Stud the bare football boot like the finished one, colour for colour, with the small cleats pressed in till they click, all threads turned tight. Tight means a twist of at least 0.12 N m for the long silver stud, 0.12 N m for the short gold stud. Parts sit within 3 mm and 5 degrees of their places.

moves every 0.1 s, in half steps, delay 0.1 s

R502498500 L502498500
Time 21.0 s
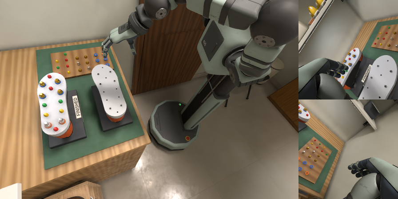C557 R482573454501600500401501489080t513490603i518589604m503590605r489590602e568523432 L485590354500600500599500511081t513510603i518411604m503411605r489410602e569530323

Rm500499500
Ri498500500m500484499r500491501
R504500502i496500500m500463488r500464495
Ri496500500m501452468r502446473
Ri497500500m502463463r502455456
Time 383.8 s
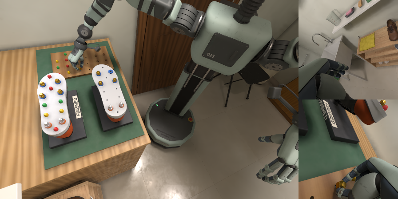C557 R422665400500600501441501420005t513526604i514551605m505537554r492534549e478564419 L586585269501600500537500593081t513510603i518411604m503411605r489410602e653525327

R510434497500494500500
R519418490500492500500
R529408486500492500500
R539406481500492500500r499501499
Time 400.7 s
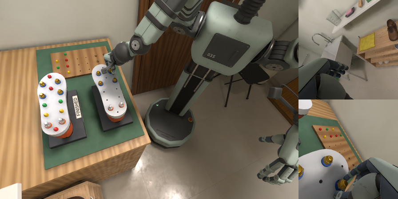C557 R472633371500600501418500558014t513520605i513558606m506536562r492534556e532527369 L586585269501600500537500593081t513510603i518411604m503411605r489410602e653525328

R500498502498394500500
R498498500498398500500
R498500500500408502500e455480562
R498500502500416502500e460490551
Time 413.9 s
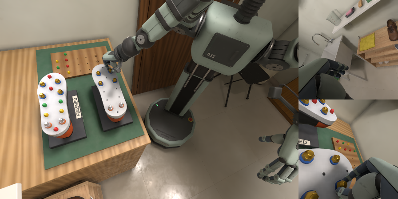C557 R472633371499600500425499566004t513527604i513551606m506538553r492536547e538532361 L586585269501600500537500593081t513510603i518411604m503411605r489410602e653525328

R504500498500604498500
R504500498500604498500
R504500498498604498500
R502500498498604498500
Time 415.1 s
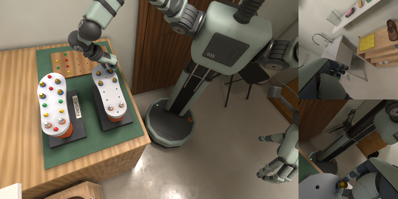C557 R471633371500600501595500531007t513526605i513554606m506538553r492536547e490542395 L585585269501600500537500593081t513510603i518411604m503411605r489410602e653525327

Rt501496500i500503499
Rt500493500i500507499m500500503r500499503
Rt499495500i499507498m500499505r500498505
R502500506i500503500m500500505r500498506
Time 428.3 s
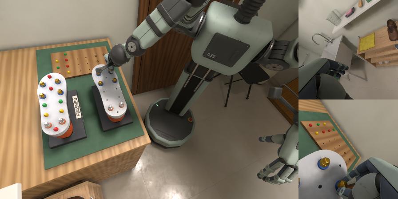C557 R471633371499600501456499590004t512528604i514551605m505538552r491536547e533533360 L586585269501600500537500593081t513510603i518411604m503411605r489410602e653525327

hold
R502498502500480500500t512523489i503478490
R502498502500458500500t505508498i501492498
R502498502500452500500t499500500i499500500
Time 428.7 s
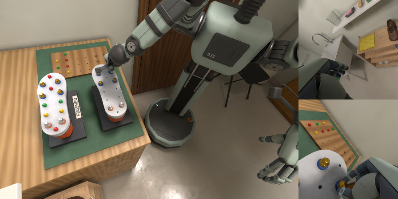C557 R472633371499600501447499585004t513528604i515551605m505538552r491536547e536533360 L586585269501600500537500593081t513510603i518411604m503411605r489410602e653525327

R500498500500454500500t498499500i499501500
R500498500500472500500
Rt499499499i500500499
Rt499497499i500502499
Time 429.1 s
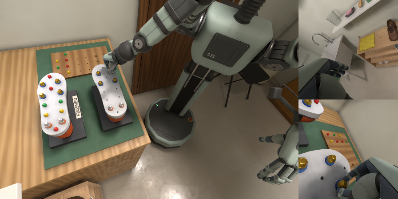C557 R472633371499600501426499568007t512526604i514554606m505538552r491536547e539532361 L586585269501600500537500593081t513510603i518411604m503411605r489410602e653525327

R502500504500494500500t500493500i500506499m500499503r500499502
R502498504500468500500t500494501i499506500m500498506r501498505
R502490502500448500500t501496501i499503500m500499507r501498506
R500462502500462500500m500499506
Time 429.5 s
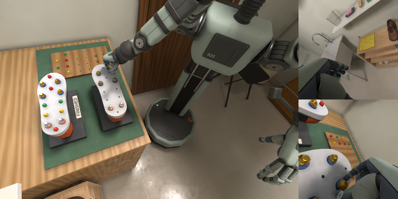C557 R472633371499600501416499555014t512521604i513559605m505536556r491534550e541530362 L586585269501600500537500593081t513510603i518411604m503411605r489410602e653525327

R498442502m500500504r500500504e516460547
R500456504m500500502e505470538
Rm500500502e499490512
R500500500500500500500m500501501r500500501
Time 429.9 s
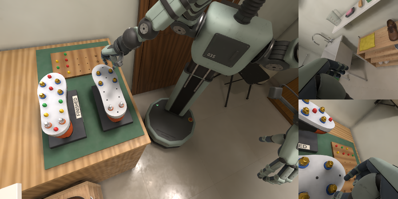C557 R472624371499600501411499545015t512520604i513559605m505536561r492534555e543524370 L586585269501600500537500593081t513510603i518411604m503411605r489410602e653525327

Rm500501501
hold
R502498504t500497501i500504501m500500504
Rt500488502i500514502m499502518
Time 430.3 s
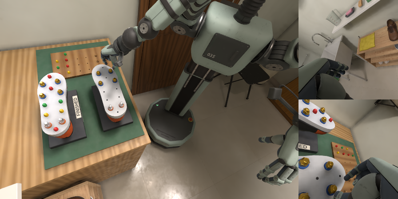C557 R471624371499600501411499545016t512519604i513560605m505537563r492534555e543524369 L586585269501600500537500593081t513510603i518411604m503411605r489410602e653525327

Rt500478501i503523501m498520536
Rt500474498i506524498m499543538
Rt501480497i505517497m500549525
Ri505508498m502534508
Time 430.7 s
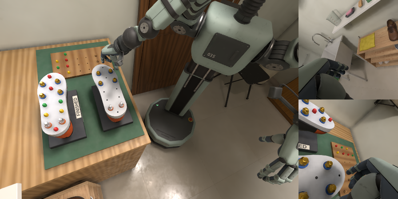C557 R471624371499600501411499545063t512497605i516583606m504562602r492534555e543524369 L586585269501600500537500593081t513510603i518411604m503411605r489410602e653525327

Rm502518501
Rm501507500
hold
hold
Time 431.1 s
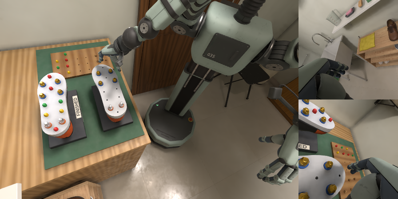C557 R471624371499600501411499545080t513490603i520589604m505589606r492534555e543524369 L586585269501600500537500593081t513510603i518411604m503411605r489410602e653525327

R493486509500496500500
R481476516500492500500
R462482529500486498500
R442492545500482498500t499507502i500498501m500499500
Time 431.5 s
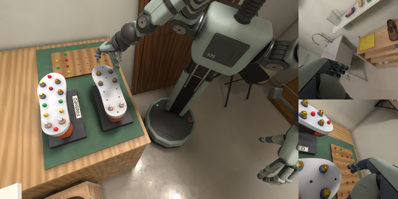C557 R467621374500600501408499539080t513490603i520589604m505589606r492534555e540522373 L586585269500600500537500593081t513510603i518411604m503411605r489410602e653525327

R426496556498478500500t499510502i500495501m500495500
R417498561498476500500t499513501i500492501m500492500
R417500563500476500500t500512500i500490500m500489500
R417500563500476502500t500509500i500490500m500489500
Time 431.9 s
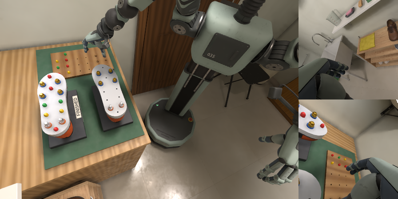C557 R447621389500600500402500521062t512504605i520578606m505580606r492534555e523521384 L586585269501600500537500593081t513510603i518411604m503411605r489410602e653525327

R419500563500476502500t500509500i500490500m500489500e428516550
R419500563500476500500t500509500i500489500m500489500e435524534
R419498561500476500500t500511500i500489500m500489500e435528538
R419498561500478502500t500510500i500489500m500488500e436532550
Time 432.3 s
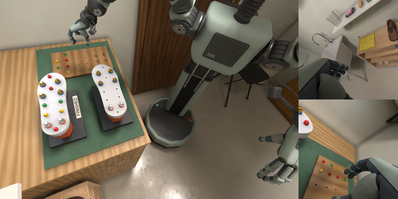C557 R430621401500600501400500505042t512513605i520567606m505568606r492534555e508525395 L586585269501600500537500593081t513510603i518411604m503411605r489410602e653525327

R417500563500478502500t500502500i500496500m500494500e435540544
R419502563500476500500t501508498i500495499m500495498r500500499e436548546
R421508561500476500500t500500499i500498500m500498500r500500501
R421514561498478502500t500503500i500496500m500496500
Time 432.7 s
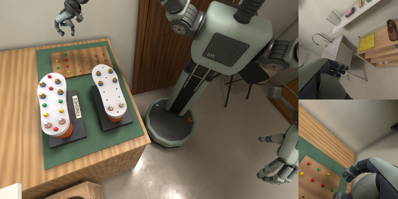C557 R409622416501600501401501485027t513520604i520560605m505560605r492534555e493535407 L586585269501600500537500593081t513510603i518411604m503411605r489410602e653525327

R423518559498482502500t500509498i499495499m500495499r500500499
R430520554500488502500t500499501i500499500m500499500r500500499
R447516543500494502500t500501500i500499500m500499500r500500499
R466508527t500497501m500501501r500500501
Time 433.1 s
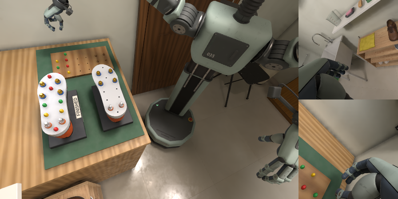C557 R396627426501600501403501477023t513522604i520558605m505558605r492534555e483551421 L585585269501600500537500593081t513510603i518411604m503411605r489410602e653525327

R485500511t500499500
R498496504
hold
hold
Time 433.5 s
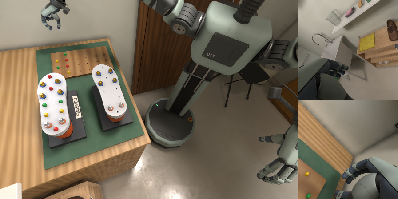C557 R394627427500600501403500477023t513521604i520557605m505558605r492534556e482554423 L586585269501600500537500593081t513510603i518411604m503411605r489410602e653525327

hold
hold
R502498500
R502496498
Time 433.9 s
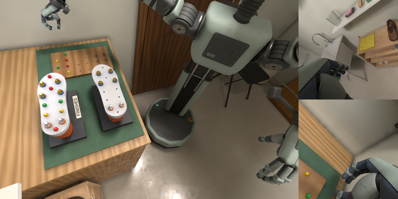C557 R394627427500600501403500477023t513521604i520557605m505558605r492534556e482554423 L585585269501600500537500593081t513510603i518411604m503411605r489410602e653525327

hold
hold
hold
hold
R504506500e498510498 L502506502e496508500
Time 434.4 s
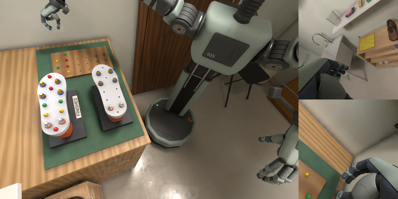C557 R394627427500600501403500477023t513521604i520557605m505558605r492534556e482554422 L586585269501600500537500593081t513510603i518411604m503411605r489410602e653525327

R504518500e498524498 L504520502e496520500
R504532502e498536500 L504534502e496534500
R502542502e498544500 L502544500e496542498
R502548502e496548500 L502550502e498544494
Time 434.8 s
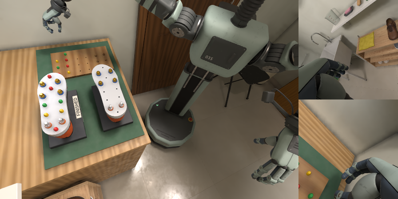C557 R394634427500600501403500477023t513521604i520557605m505558605r492534556e482561422 L586592269501600500537500593081t513510603i518411604m503411605r489410602e653532327

R502542502e498544500 L504544502e498542496
R504538502e500542500 L504538502e498540500
R504536500e500542498 L504536502e496540500
R504534502e500542498 L504538502e496540500
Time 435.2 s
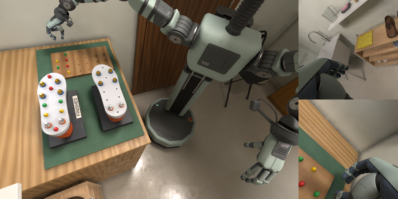C557 R394645427500600501403500477023t513521604i520557605m505558605r492534556e482570422 L586603269501600500537500593081t513510603i518411604m503411605r489410602e653541327

R502538502e498544500 L502540502e496542498
R502540500e498544500 L502540502e496542498
R502538500e500542500 L502538502e496540498
R504534502e500540500 L504538502e496540500
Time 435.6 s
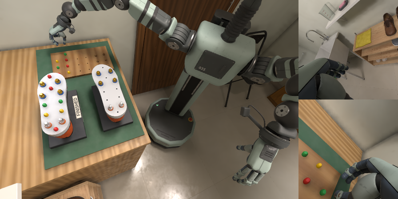C557 R394653427500600501403500477023t513521604i520557605m505558605r492534556e482579422 L586611269501600500537500593081t513510603i518411604m503411605r489410602e653550327

R504534502e500540500 L504536502e496540500
R504528502e500538500 L504528502e496538502
R502516502e500528498 L502516502e494526502
Re500514498
